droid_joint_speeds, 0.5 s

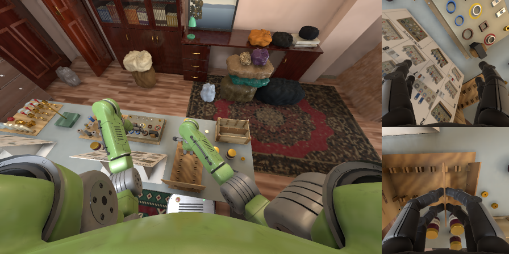R joints -34 -29 80 41 37 -112 78, 395 17 129, 0 0 -100, 99 -13 0, 0, tips 18 -7 146, 18 6 146, -18 6 146, -18 -7 146. L joints 24 -25 75 61 123 143 -128, 428 352 219, 0 0 -100, 67 -74 0, 126, tips 18 74 147, 18 -74 147, -18 -74 147, -18 74 147. Torso joints 840. Base. Camera 101 3 876, 52 1 -85, 2 -100 0

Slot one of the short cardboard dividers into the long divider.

[0.39, 0.07, 0.08, 0.20, 0.32, -0.55, -0.79, 1.00, 0.000, 0.007, -0.003, 0.000, -0.006, -0.005, 0.000, -0.006, -0.005, 0.000, 0.007, -0.005, 0.00, 0.00, 0.03, -0.02, -0.02, 0.03, -0.02, 0.00, 0.000, 0.000, 0.000, 0.000, 0.000, 0.000, 0.000, 0.000, 0.000, 0.000, 0.000, 0.000, -0.009, 0.000, 0.000, 0.000]
